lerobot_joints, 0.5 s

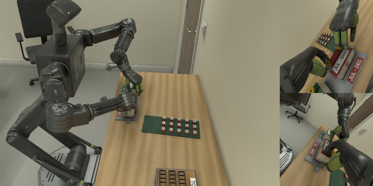R joints 99 71 -106 116 137 -49 -66, 372 -169 76, 1 28 -96, 2 96 28, 33, tips 15 23 124, 23 71 125, 6 70 125, -10 40 66, -22 39 59. L joints 105 20 -101 122 57 -67 82, 401 -51 91, 6 -4 -100, -86 51 -7, 15, tips 21 -32 124, 23 -64 125, 6 -61 124, -10 -41 57, -22 -41 51. Torso joints 357. Base. Camera 469 -1238 880, -2 84 -55, 100 5 3
{"right_j1.pos": 98.6, "right_j2.pos": 70.7, "right_j3.pos": -106.1, "right_j4.pos": 115.6, "right_j5.pos": 136.6, "right_j6.pos": -48.9, "right_j7.pos": -66.1, "right_grip.pos": 34, "right_thumb_x.pos": 14.8, "right_thumb_y.pos": 22.9, "right_thumb_z.pos": 124.4, "right_index_x.pos": 23.5, "right_index_y.pos": 70.9, "right_index_z.pos": 125.2, "right_middle_x.pos": 6.4, "right_middle_y.pos": 70.4, "right_middle_z.pos": 125.1, "right_ring_x.pos": -9.9, "right_ring_y.pos": 39.9, "right_ring_z.pos": 65.9, "right_little_x.pos": -21.6, "right_little_y.pos": 39.0, "right_little_z.pos": 59.2, "left_j1.pos": 104.6, "left_j2.pos": 19.8, "left_j3.pos": -101.3, "left_j4.pos": 121.9, "left_j5.pos": 56.9, "left_j6.pos": -66.8, "left_j7.pos": 82.2, "left_grip.pos": 16, "left_thumb_x.pos": 21.0, "left_thumb_y.pos": -32.1, "left_thumb_z.pos": 123.6, "left_index_x.pos": 23.2, "left_index_y.pos": -63.6, "left_index_z.pos": 125.2, "left_middle_x.pos": 5.6, "left_middle_y.pos": -61.1, "left_middle_z.pos": 123.8, "left_ring_x.pos": -10.2, "left_ring_y.pos": -41.5, "left_ring_z.pos": 56.8, "left_little_x.pos": -21.5, "left_little_y.pos": -41.1, "left_little_z.pos": 51.3, "t1.pos": 357.1, "forward.pos": 0.0, "left.pos": 0.0, "turn_left.pos": 0.0}

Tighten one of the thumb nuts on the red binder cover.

{"right_j1.pos": 98.3, "right_j2.pos": 70.1, "right_j3.pos": -106.9, "right_j4.pos": 115.4, "right_j5.pos": 135.6, "right_j6.pos": -48.9, "right_j7.pos": -65.6, "right_grip.pos": 35, "right_thumb_x.pos": 14.6, "right_thumb_y.pos": 23.1, "right_thumb_z.pos": 124.3, "right_index_x.pos": 23.5, "right_index_y.pos": 70.8, "right_index_z.pos": 125.2, "right_middle_x.pos": 6.3, "right_middle_y.pos": 72.1, "right_middle_z.pos": 128.0, "right_ring_x.pos": -9.9, "right_ring_y.pos": 39.9, "right_ring_z.pos": 65.7, "right_little_x.pos": -21.4, "right_little_y.pos": 38.9, "right_little_z.pos": 59.2, "left_j1.pos": 104.2, "left_j2.pos": 21.2, "left_j3.pos": -101.3, "left_j4.pos": 121.8, "left_j5.pos": 57.3, "left_j6.pos": -63.5, "left_j7.pos": 77.8, "left_grip.pos": 0, "left_thumb_x.pos": 12.1, "left_thumb_y.pos": -60.1, "left_thumb_z.pos": 111.5, "left_index_x.pos": 21.7, "left_index_y.pos": -48.0, "left_index_z.pos": 119.9, "left_middle_x.pos": 5.1, "left_middle_y.pos": -50.4, "left_middle_z.pos": 118.8, "left_ring_x.pos": -10.0, "left_ring_y.pos": -43.7, "left_ring_z.pos": 55.5, "left_little_x.pos": -21.4, "left_little_y.pos": -41.7, "left_little_z.pos": 50.6, "t1.pos": 356.8, "forward.pos": 0.0, "left.pos": 0.0, "turn_left.pos": 0.0}
